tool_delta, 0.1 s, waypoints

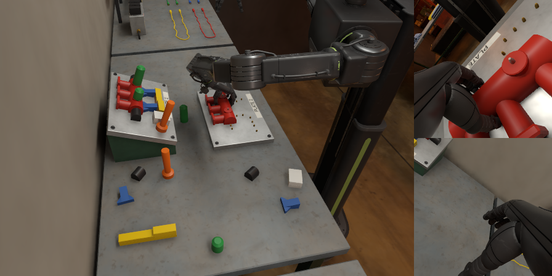R 96 473 1288, 0 100 0, -100 0 2, 81, tips 13 -10 103, 18 89 104, 3 90 105, -11 90 102, -24 88 86. L 68 716 963, -1 100 8, -98 0 -18, 42, tips 13 -11 105, 18 -65 105, 3 -66 105, -10 -65 102, -24 -61 92. Base. Camera 749, 0 68 73, 100 0 0

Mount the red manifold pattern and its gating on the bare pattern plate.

R500500500500500500500t500500500 L501500505500502500486t500490499i500505499m500503499r500501500l500501500 B500500500
